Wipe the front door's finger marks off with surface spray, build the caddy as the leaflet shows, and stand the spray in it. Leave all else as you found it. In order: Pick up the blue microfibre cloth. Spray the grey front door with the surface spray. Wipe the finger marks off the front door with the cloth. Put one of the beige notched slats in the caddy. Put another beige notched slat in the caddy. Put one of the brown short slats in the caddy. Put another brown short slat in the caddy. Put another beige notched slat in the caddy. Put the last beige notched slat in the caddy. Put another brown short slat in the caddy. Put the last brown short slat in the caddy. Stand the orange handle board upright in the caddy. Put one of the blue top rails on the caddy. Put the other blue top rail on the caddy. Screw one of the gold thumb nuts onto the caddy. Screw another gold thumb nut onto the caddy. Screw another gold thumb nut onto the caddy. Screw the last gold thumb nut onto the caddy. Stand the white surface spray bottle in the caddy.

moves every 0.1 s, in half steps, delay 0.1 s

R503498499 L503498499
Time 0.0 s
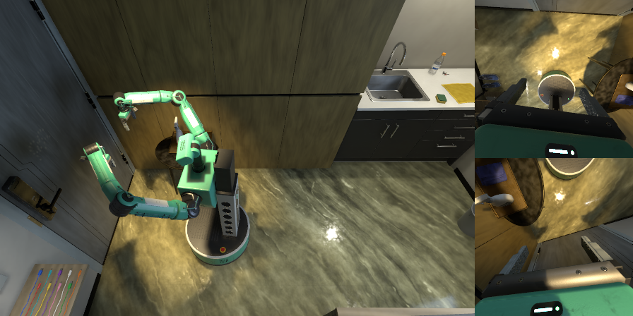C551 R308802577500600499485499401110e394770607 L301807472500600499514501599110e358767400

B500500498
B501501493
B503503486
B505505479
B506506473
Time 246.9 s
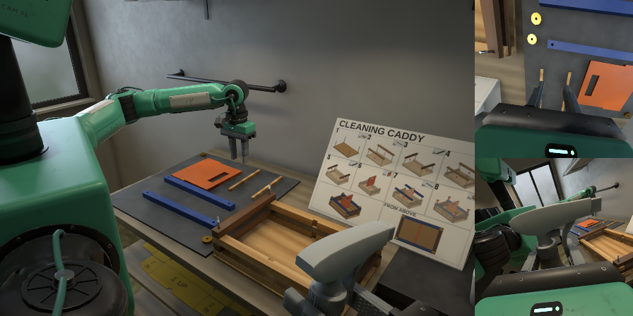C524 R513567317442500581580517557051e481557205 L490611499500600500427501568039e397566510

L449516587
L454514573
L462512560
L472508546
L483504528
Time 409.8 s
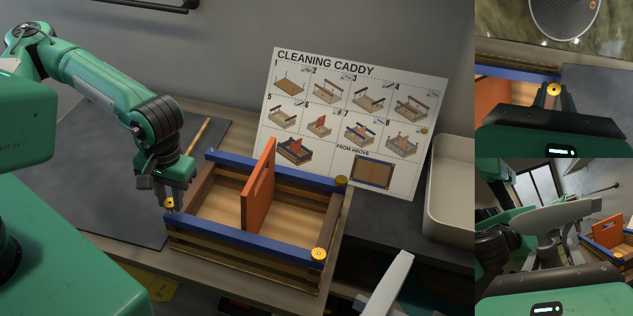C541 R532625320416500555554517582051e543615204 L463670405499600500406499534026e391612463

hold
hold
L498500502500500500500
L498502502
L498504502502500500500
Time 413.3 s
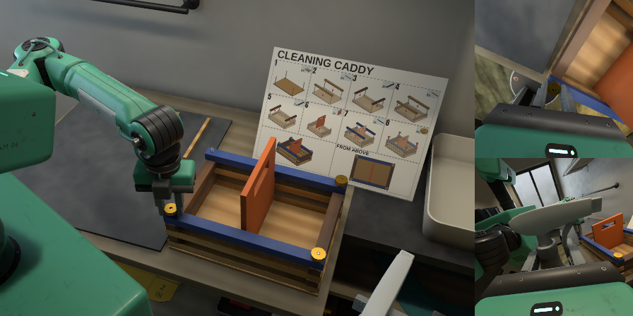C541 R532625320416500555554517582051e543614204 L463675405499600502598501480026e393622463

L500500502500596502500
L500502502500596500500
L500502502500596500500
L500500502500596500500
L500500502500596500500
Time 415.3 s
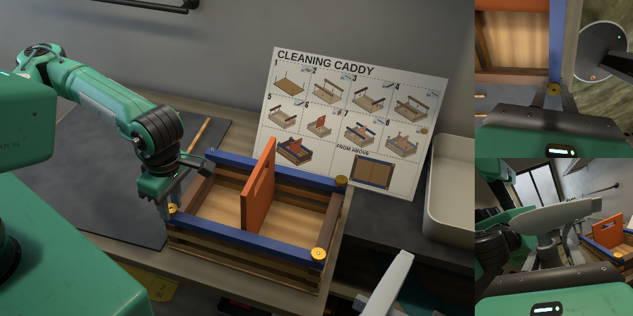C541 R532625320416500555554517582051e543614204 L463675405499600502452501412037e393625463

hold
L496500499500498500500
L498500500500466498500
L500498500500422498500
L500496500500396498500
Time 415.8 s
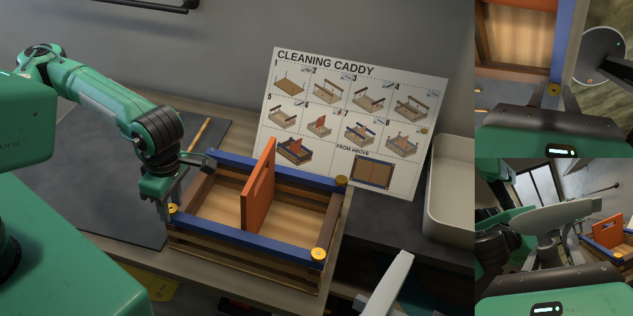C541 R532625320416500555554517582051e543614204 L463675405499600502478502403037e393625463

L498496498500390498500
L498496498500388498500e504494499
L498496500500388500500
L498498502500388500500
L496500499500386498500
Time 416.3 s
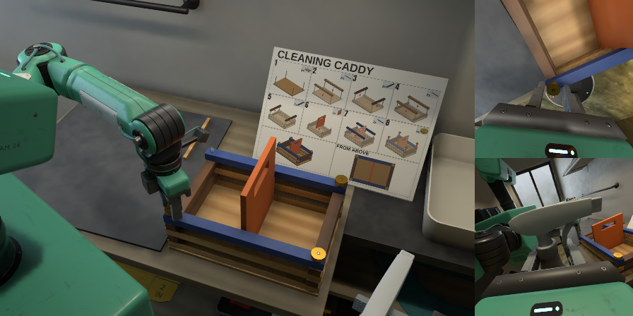C541 R532625320416500555554517582051e543615204 L464674405498600502571502430037e393625463

L496500499500388498500e498496500
L496498499500390498500
L498498500500388498500
L498500500500388498500
L498498500502388500500
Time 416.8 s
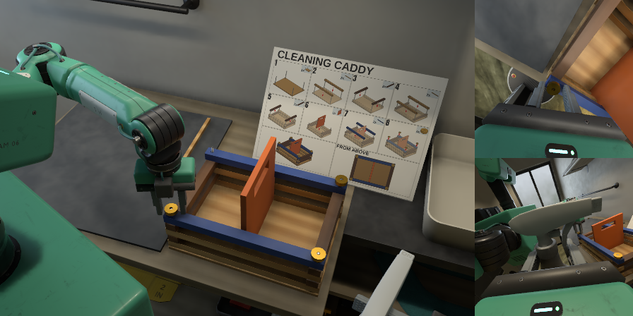C541 R532625320416500555554517582051e543614204 L464674405499600501597501525037e393625463

L496498499502388500500e504490501
L498498500500388498500
L498498500500388498500
L496498501500388498500
L496500499502390498500
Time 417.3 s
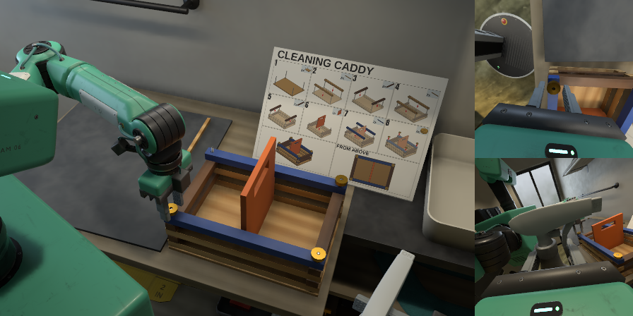C541 R532625320416500555554517582051e543615204 L464674405499600501528499596037e393624463

L496498499502390500500
L498498500500390500500e500494500
L498498500500388498500
L498500500502388498500
L496500499500388498500
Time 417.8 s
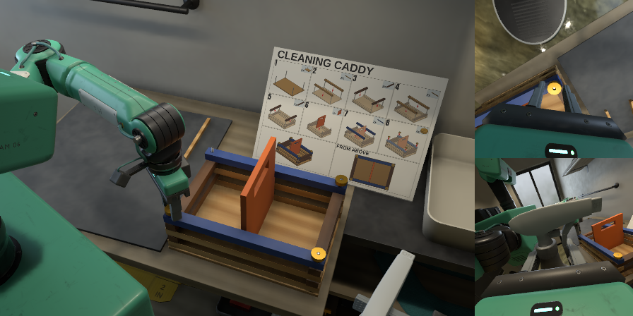C541 R532625320416500555554517582051e543614204 L464674405499600501433498574037e393623463

L498498500500388498500
L496498499500388500500e502494500
L498500500500390500500
L498500500502390500500
L496500499502390498500
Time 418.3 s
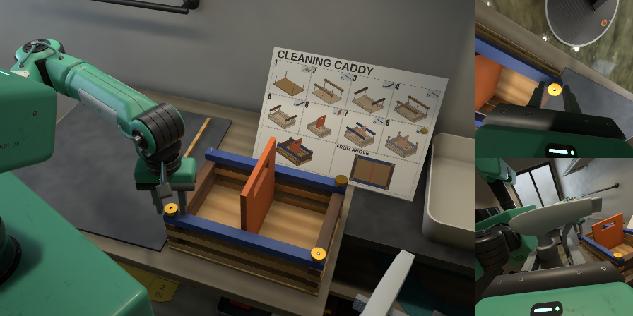C541 R532625320416500555554517582051e543614204 L464674405499600501402499481037e393623463

L496498499500420498500
L498498502500464500500
L498498502
L498498500500500500463
hold
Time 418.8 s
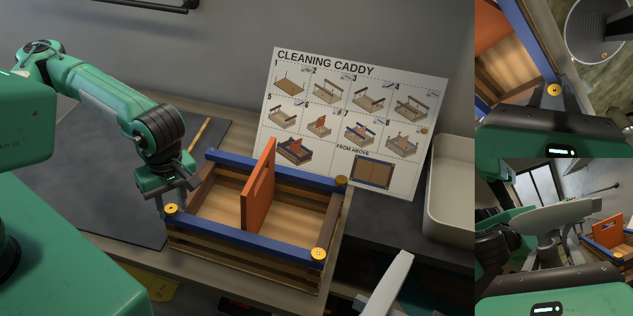C541 R532625320416500555554517582051e543614204 L464674405499600502415500447031e393623463

hold
hold
hold
hold
L498500502500546500500e500496500
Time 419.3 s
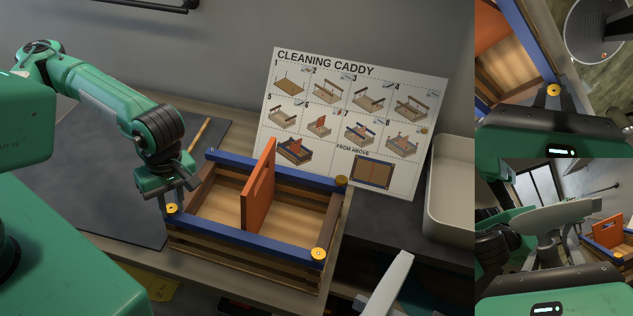C541 R532625320416500555554517582051e543614204 L464674405499600501415500447025e393623463

L498500502500592500500
L498500502498612500500
L500500502498612500500
L500500502500612500500e502498500
L500500502500614500500
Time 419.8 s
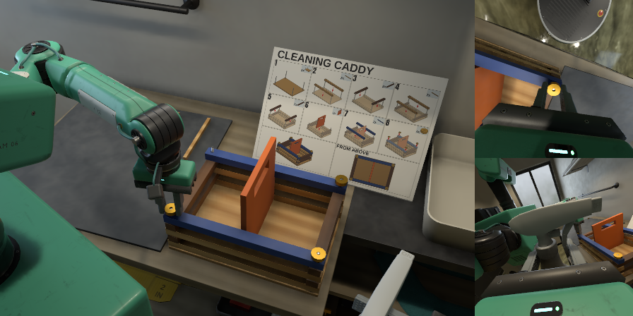C541 R532625320416500555554517582051e543614204 L463674405499600501407499536025e393623463

L500500502500614502500
L500500502500614502500
L500500500500614500500e502498500
L502500500500612500500
L502500500498612500500
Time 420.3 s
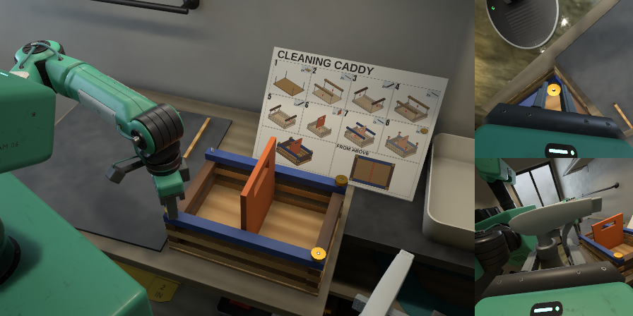C541 R532625320416500555554517582051e543615204 L463674405499600502483498599025e393623463

L502500500498614500500
L500500500498614500500
L500500498498614500500e500500500
L500500498498614502500
L500500498498614502500
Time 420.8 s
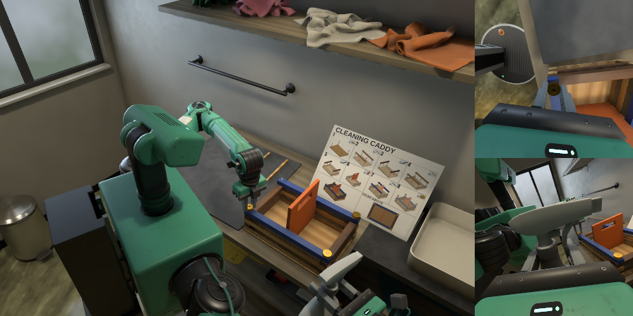C537 R545669360439500579578517560051e517658246 L509718463499600502593500536025e461668541

L500500498498614502500
L500498498498612502500e504500497
L500498498498612502500
L500498498498614502500
L498498498498614502500
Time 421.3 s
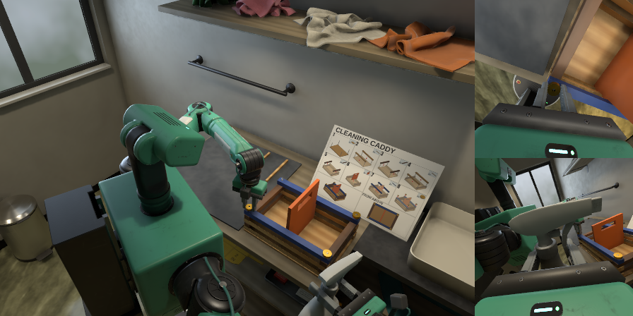C537 R545669360439500579578517560051e517658246 L509718463500600502579502439025e461669541

L498498498498614502500e502496500
Re502504500 L498498498500612502500
L498498498500612502500
L498498498500612502500
L498498500500614502500
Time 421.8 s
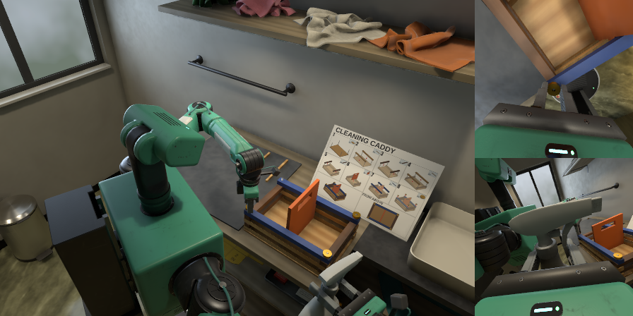C537 R545669360439500579578517560051e517658246 L509718463500600502487502401025e462668541

L498498500500612502500
L498498500500604502512
L498498502500566500500
hold
L496500501500504500500
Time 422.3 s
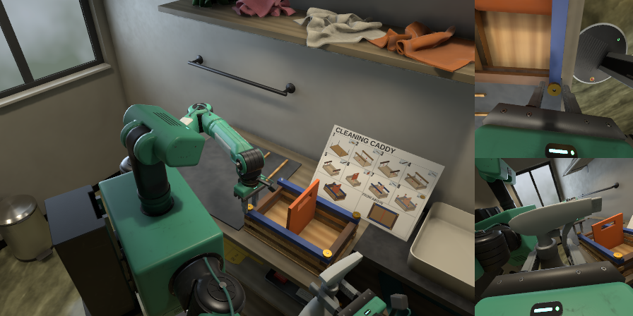C537 R545669360439500579578517560051e517658246 L509718463500600502426501433037e461669541

L496500501500492500500
L496500501500454500500
L496498501500412500500e500492500
L498498500500392500500
L498498500500388498500
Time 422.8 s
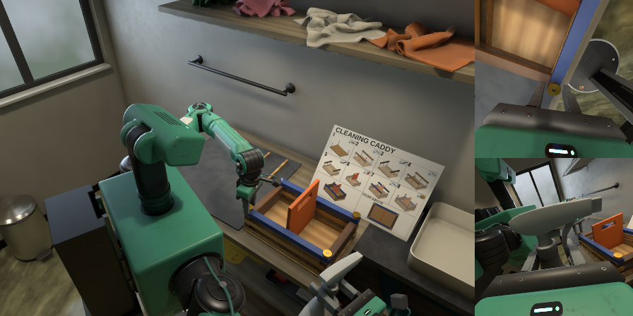C537 R545669360439500579578517560051e517657246 L509718463499600502471502404037e462668541

L496500501500390498500
L496498501500388498500e502496498
Re505506503 L498498500500388500500
L498498500500388500500
L498496500502388498500
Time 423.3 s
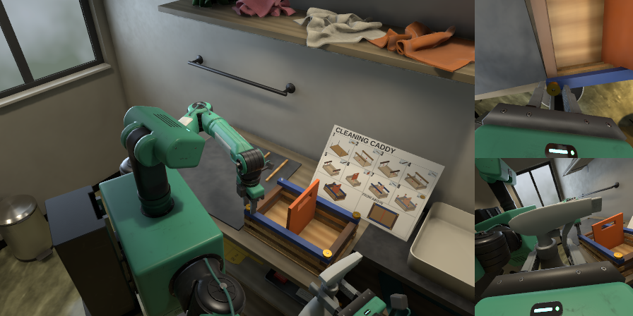C537 R545669360439500579578517560051e517658246 L509718463499600502566502425037e462668541

L496500501502386498500
L496498501500390498500
L496500501500388498500
L498500500500390500500e502494500
L498498500500388500500
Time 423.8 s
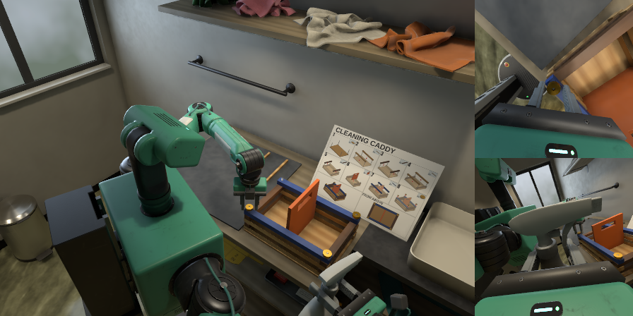C537 R545669360439500579578517560051e517658246 L509718463499600502598501519037e462668541

L498498500500390498500
L496498503502390498500
L496498503502388498500
L498498500500388498500
L498500500500390498500
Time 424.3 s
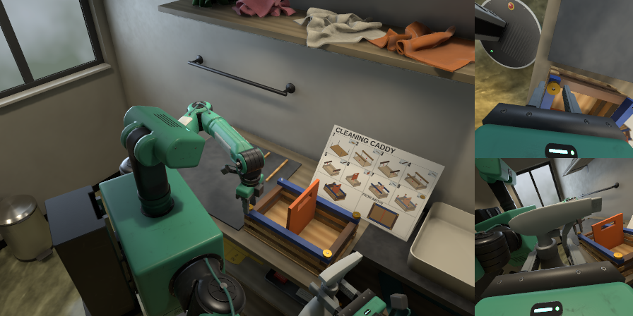C537 R545669360439500579578517560051e517659246 L509718463499600502535499594037e461668541

L498500500500388500500e500492500
L496498501500390500500
L496498501502390500500
L496500501502388498500
L498498500502388498500
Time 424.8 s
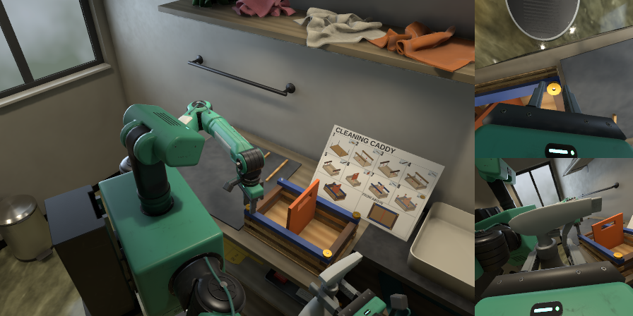C537 R545669360439500579578517560051e517658246 L509718463499600502438498578037e461667541

L498498500500388498500
L498500500500388500500e500496502
L498500500500388500500
L498498500500396498500
L496498501500432498500
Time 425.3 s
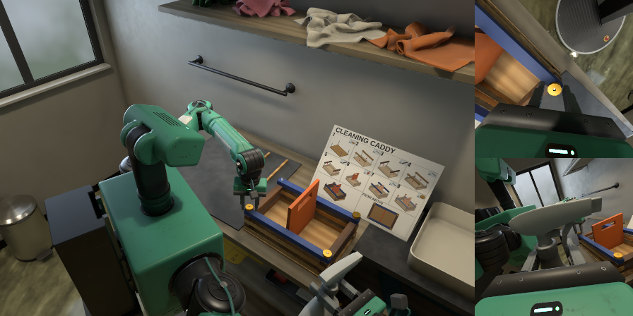C537 R545669360439500579578517560051e517658246 L509718463500600502401500489037e461667541

hold
hold
L498498500500500500463
hold
hold
